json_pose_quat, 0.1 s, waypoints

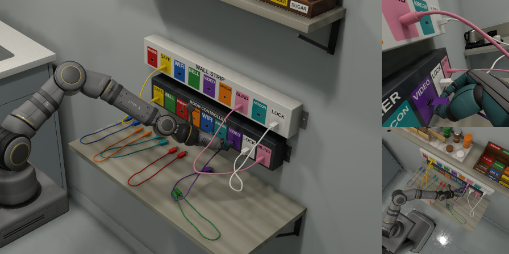R 641 -298 142, 87 -5 -49, -5 -100 1, 6, tips 13 27 105, 13 55 106, 6 37 55. Base. Camera -462 -1205 1139, 60 58 -55, 71 -70 3
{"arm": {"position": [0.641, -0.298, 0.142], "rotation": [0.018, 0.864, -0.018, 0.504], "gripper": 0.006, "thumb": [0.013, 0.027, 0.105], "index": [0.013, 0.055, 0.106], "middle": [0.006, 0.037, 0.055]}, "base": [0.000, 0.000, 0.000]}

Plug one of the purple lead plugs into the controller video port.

{"arm": {"position": [0.646, -0.296, 0.144], "rotation": [0.031, 0.866, -0.015, 0.499], "gripper": 0.000, "thumb": [0.013, 0.035, 0.103], "index": [0.014, 0.047, 0.104]}}
